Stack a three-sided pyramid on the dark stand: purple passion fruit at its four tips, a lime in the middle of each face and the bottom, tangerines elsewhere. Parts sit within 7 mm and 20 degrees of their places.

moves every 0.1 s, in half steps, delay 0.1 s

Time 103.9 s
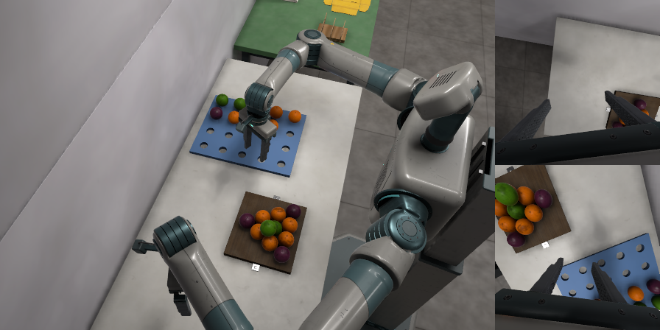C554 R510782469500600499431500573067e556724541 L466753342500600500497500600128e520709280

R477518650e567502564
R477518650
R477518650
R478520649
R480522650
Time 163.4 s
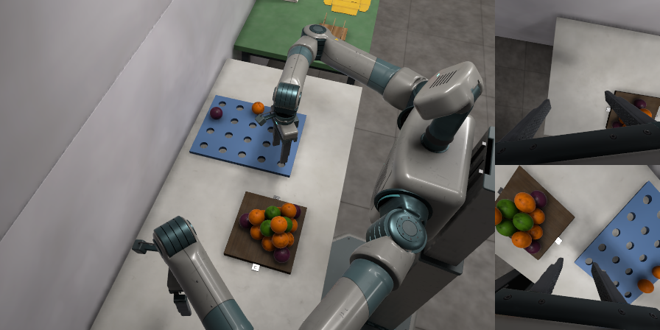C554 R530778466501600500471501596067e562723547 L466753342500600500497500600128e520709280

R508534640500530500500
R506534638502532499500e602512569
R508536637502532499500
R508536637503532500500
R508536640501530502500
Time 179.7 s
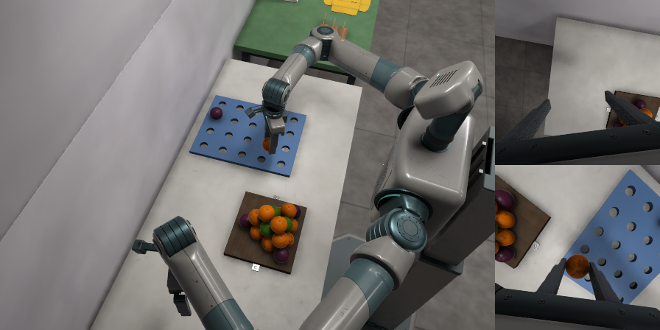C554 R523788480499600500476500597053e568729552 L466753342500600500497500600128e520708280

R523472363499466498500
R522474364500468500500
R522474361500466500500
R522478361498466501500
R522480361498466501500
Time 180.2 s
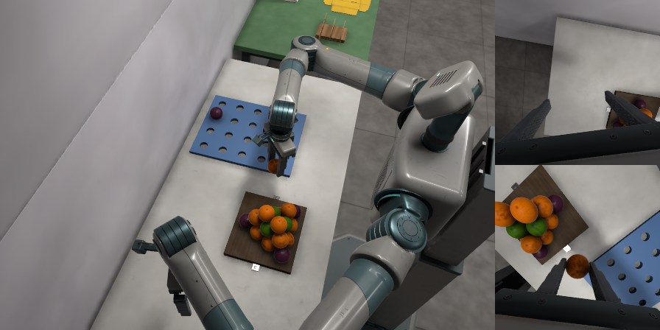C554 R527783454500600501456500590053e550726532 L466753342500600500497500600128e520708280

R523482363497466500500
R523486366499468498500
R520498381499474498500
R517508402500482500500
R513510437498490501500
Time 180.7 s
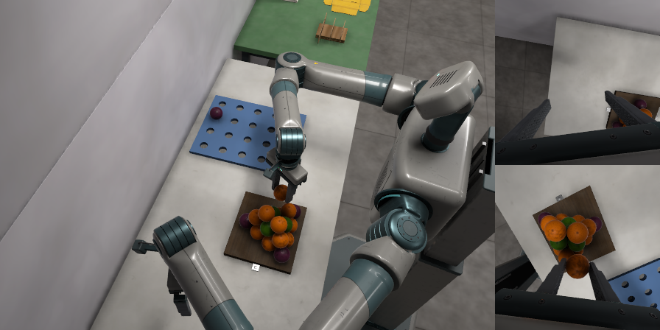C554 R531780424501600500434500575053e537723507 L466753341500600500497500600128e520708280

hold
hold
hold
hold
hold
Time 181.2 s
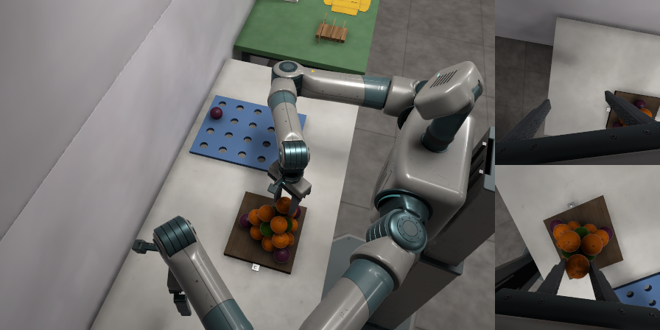C554 R532781416500600500431500573053e534724500 L466753342500600500497500600128e520708280

R500520500
R500540500
R501550502
R503540503
R503522503
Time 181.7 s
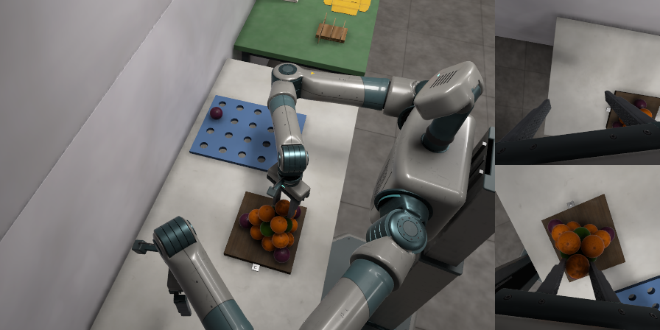C554 R532786416500600500431500573053e535728500 L466753341500600500497500600128e520708280

R503508500
hold
hold
hold
hold
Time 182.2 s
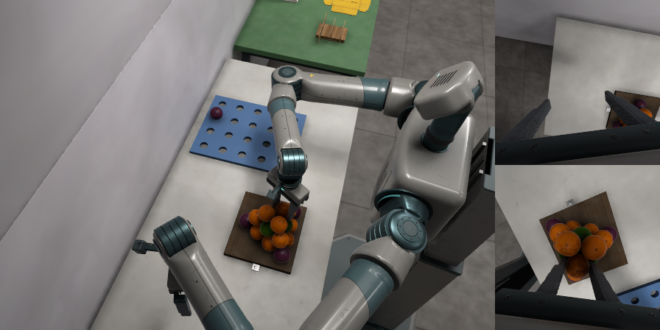C554 R532789416500600500431500573053e535730500 L466753342500600500497500600128e520708280

R504498502501500502514
hold
hold
R501498502500500500500
hold
hold
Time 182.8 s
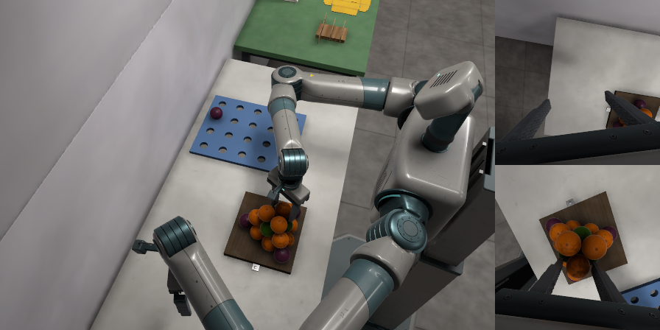C554 R532789416500600500431499573067e535729500 L466753342500600500497500600128e520708280

hold
hold
R501470504
R499440511
R489408530
R478398555e513412549 Le498500501
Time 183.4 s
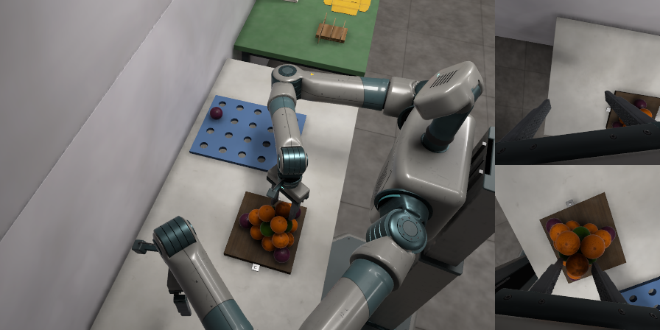C554 R532786416500600500431500573067e535727500 L466753342500600500497500600128e520708280

R464410582e526406578
R452430605e537424594
R446458619e544460599
R442478627
R440496628
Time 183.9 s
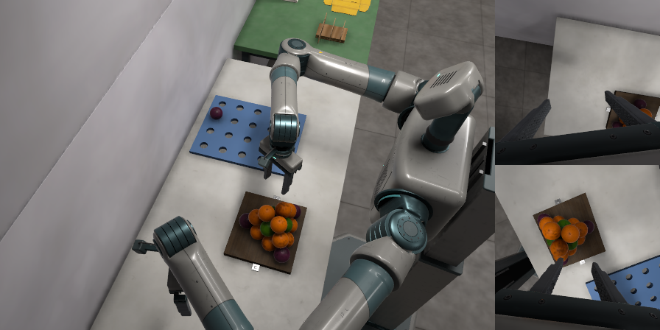C554 R524770432500600500431500572067e540712515 L466753342500600500497500600128e520708280

R440508631
R440518628
R442524630
R440528628
R440530628
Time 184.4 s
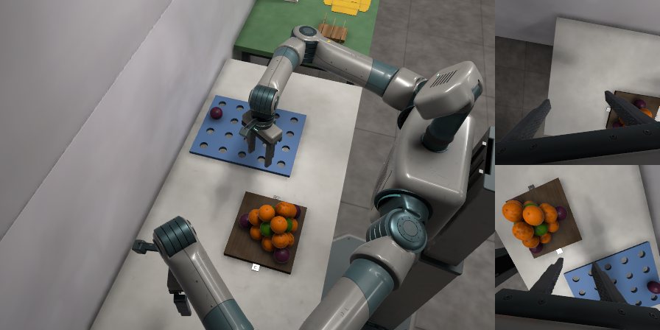C554 R513771456500600500431500572067e550715533 L466753342500600500497500600128e520708280

R442534627
R442536627
R444538626
R442538627
R444540626e522514523
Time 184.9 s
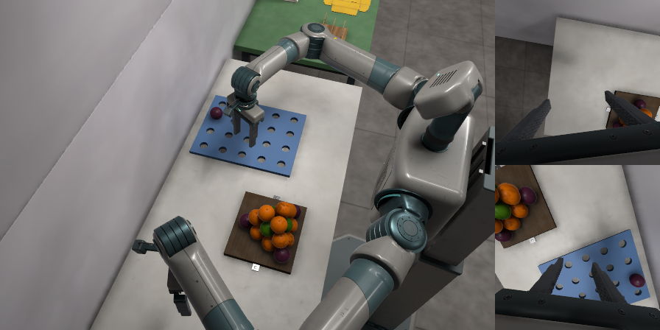C554 R499778484500600500431500572067e559720544 L466753342500600500497500600128e520708280

R442542624
R442542624
R442540624
R442542624
R442542624
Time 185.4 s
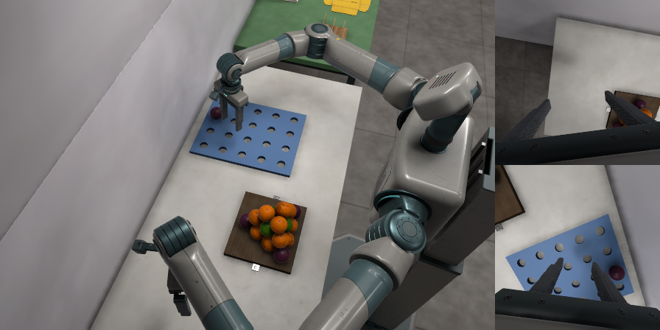C554 R487787509501600500431501572067e563723548 L466753342500600500497500600128e520709280

R442544624
R444544620
R449542608
R460540589
R475528555
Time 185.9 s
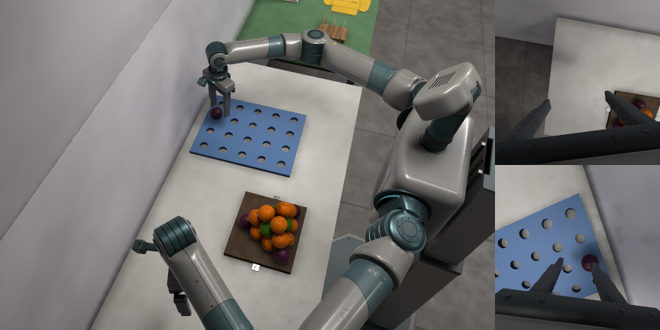C554 R475796534501600499431501573067e560727544 L466753342500600500497500600128e520709280

hold
hold
R500498500
hold
hold
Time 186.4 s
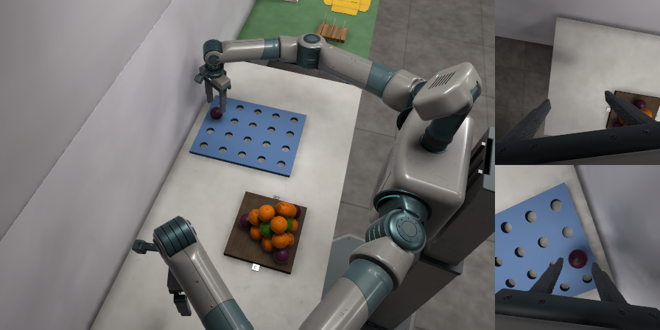C554 R472800541500600500431500573067e557729542 L466753342500600500497500600128e520709280

R498530501
R497560500498500501497
R498572501
R500560500498500501497
R502534499
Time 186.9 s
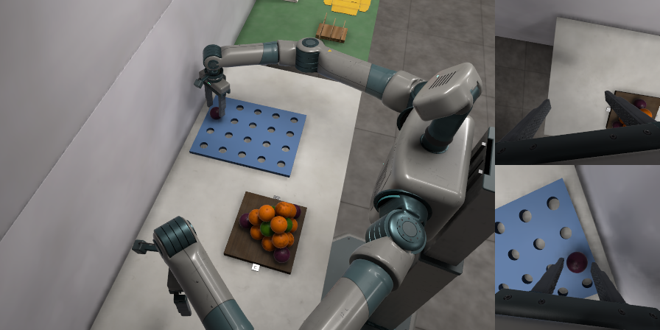C554 R471807541500600500431500572064e556733540 L466753341500600500497500600128e520709280

R503516497
hold
R503498500501500502497
R503498500500500500496
R504498502500500500497
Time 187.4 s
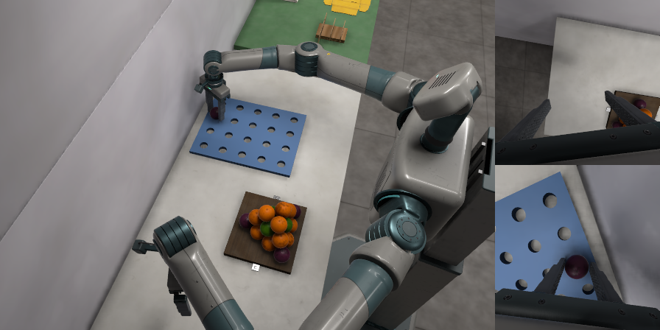C554 R471812541500600499431500572058e556736539 L466753342500600500497500600128e520709280

hold
R503498500500500500497
hold
R503498500
R503498500501500502497
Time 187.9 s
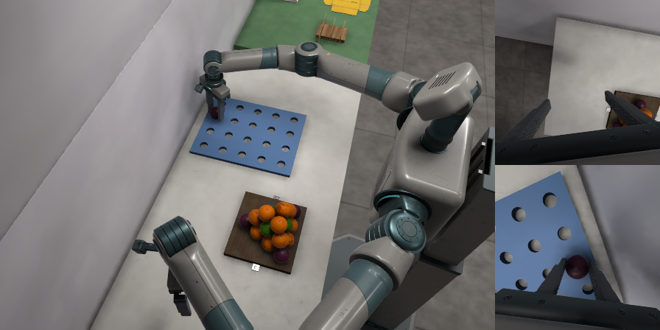C554 R471812541500600500431500572053e556736539 L466753342500600500497500600128e520709280

hold
hold
hold
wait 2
R510474484
R517452465
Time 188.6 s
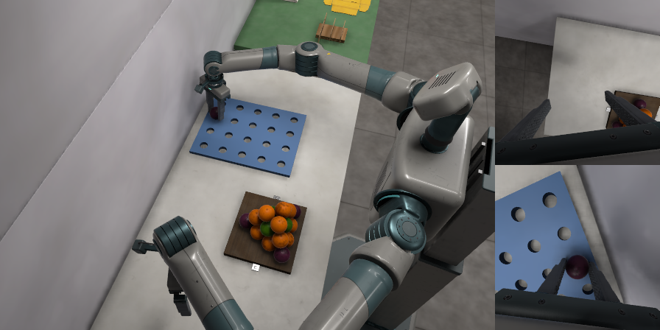C554 R471812541499600500431499572052e557736539 L466753342500600500497500600128e520709280

R532432432
R545430405499500498500e519472526
R556436383e516472523
R559442375
R560446369
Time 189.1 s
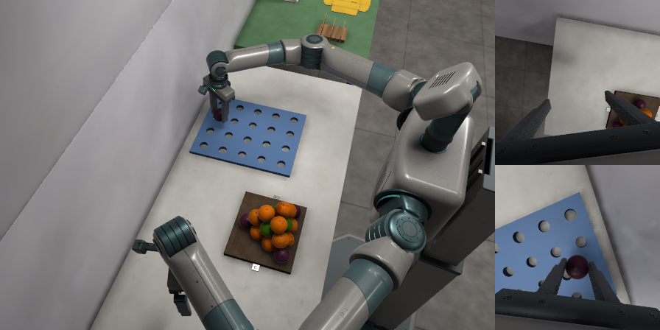C554 R476801527499600500431499573052e561731545 L466753342500600500497500600128e520709280

R561450368
R561450368
R561452368
R560454366e473480473
R560454366
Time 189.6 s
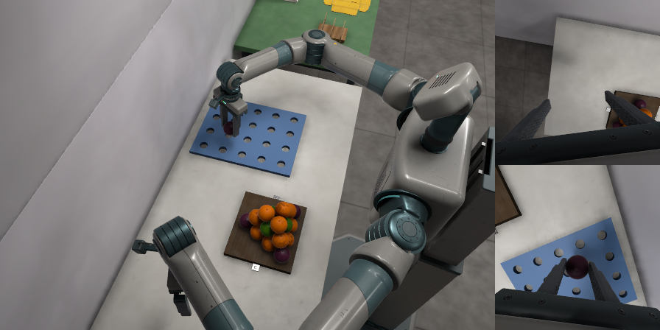C554 R488791501499600500431499573052e561728546 L466753342500600500497500600128e520709280

R562456365
R562456365
R562456365
R562458365
R560458366
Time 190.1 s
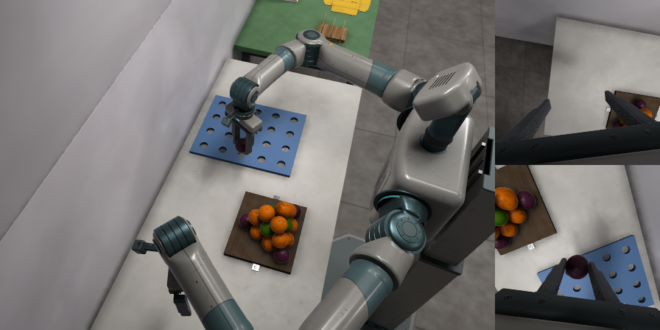C554 R499782473499600500431499573052e554723538 L466753342500600500497500600128e520709280

R562460365
R560460366
R562464365
R562466365e450472406
R562468365
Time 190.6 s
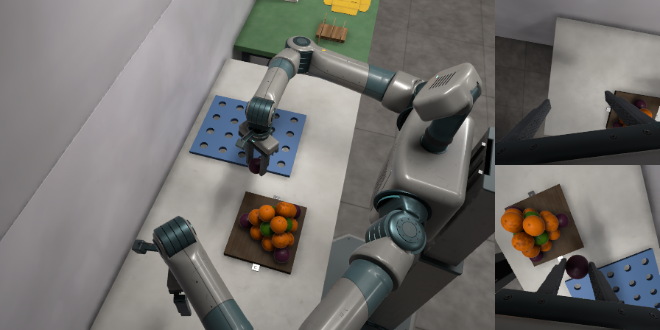C554 R511774446499600500431500573052e544719523 L466753342500600500497500600128e520709281

R562470365
R561478368
R554490381
R546502402
R531506437
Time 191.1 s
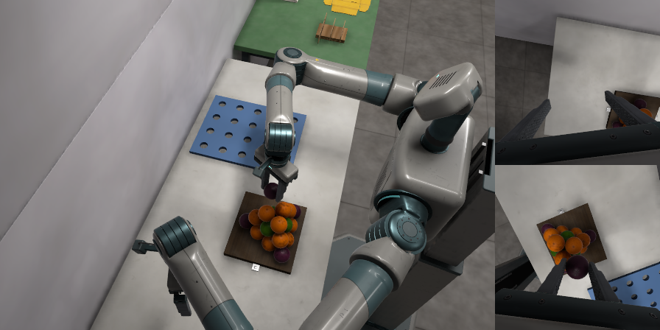C554 R523769419500600500431500572052e535714502 L466753341500600500497500600128e520709281

hold
R508500491
hold
hold
hold
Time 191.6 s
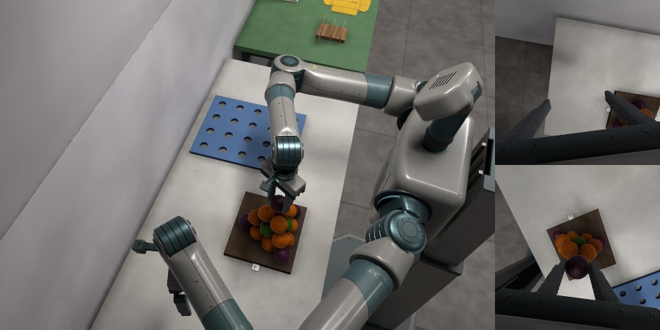C554 R526770411500600500431500573052e533714495 L466753342500600500497500600128e520709281

R503520500
R500540500
R501550502
R501540502
hold
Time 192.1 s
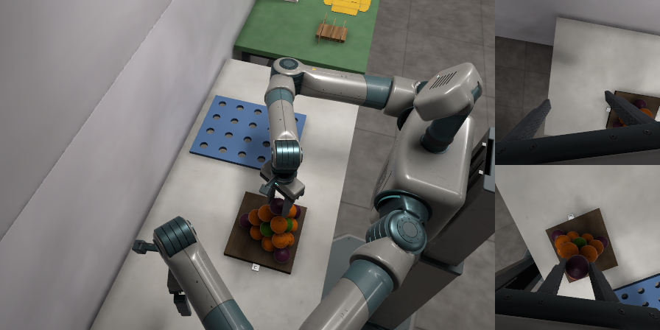C554 R526774410500600500431500572052e533717495 L466753341500600500497500600128e520709281

R503510500
R503500500500500500500
hold
hold
hold
hold
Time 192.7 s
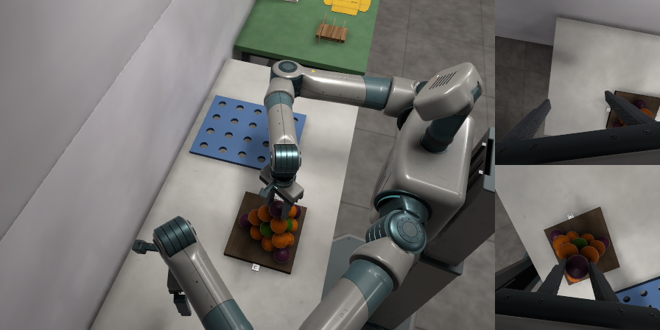C554 R526778410500600500431500572052e533719495 L466753342500600500497500600128e520709281

R503498500500500500515
hold
hold
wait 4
R503470503
R503438503
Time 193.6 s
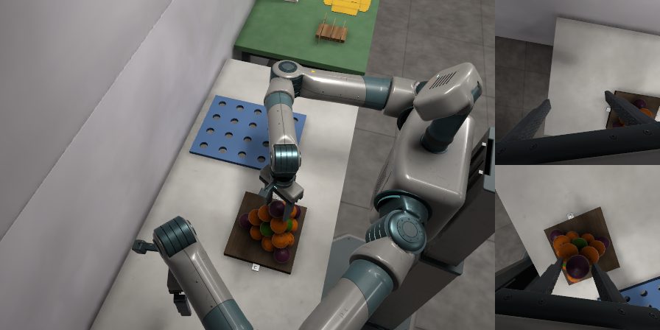C554 R526778410500600500431500572067e533719495 L466753342500600500497500600128e520709281

R500404516e505434509
R499388533e515400527
R491396565e525402555
R486414595
R483444616
